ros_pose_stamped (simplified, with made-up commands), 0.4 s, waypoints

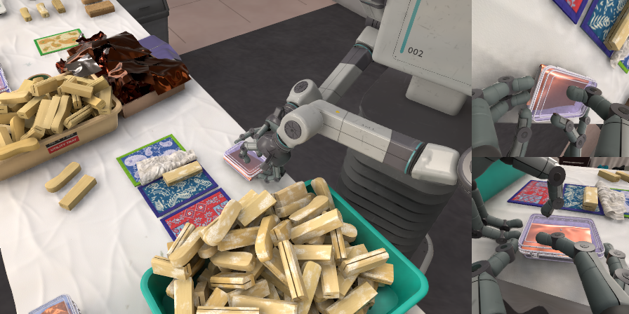R 328 -341 836, 91 -10 -41, -7 -99 8, 68, tips 0 -52 145, 12 -10 138, -12 78 143. L 378 -319 834, 11 -47 -88, 13 -87 48, 43, tips 0 29 130, 12 -28 131, -12 -34 133. Camera 986 81 1641, -55 -42 -72, -61 79 1
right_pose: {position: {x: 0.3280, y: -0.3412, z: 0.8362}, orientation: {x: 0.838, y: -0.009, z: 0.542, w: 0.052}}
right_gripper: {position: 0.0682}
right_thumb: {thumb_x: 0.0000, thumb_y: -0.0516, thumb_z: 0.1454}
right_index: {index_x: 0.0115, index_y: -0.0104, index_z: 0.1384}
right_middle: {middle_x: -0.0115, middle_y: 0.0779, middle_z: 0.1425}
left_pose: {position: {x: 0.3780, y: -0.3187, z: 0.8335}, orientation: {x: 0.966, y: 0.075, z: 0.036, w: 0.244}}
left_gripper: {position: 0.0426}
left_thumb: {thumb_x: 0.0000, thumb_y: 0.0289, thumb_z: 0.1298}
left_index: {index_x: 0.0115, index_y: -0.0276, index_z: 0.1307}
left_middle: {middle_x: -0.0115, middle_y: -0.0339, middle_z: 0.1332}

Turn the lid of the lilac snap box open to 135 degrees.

right_pose: {position: {x: 0.3281, y: -0.3408, z: 0.8353}, orientation: {x: 0.838, y: -0.009, z: 0.543, w: 0.051}}
right_gripper: {position: 0.0532}
right_thumb: {thumb_x: 0.0000, thumb_y: -0.0260, thumb_z: 0.1434}
right_index: {index_x: 0.0115, index_y: -0.0101, index_z: 0.1389}
right_middle: {middle_x: -0.0115, middle_y: 0.0407, middle_z: 0.1496}
left_pose: {position: {x: 0.3778, y: -0.3185, z: 0.8331}, orientation: {x: 0.966, y: 0.074, z: 0.036, w: 0.244}}
left_gripper: {position: 0.0399}
left_thumb: {thumb_x: 0.0000, thumb_y: 0.0296, thumb_z: 0.1297}
left_index: {index_x: 0.0115, index_y: -0.0281, index_z: 0.1306}
left_middle: {middle_x: -0.0115, middle_y: -0.0279, middle_z: 0.1305}
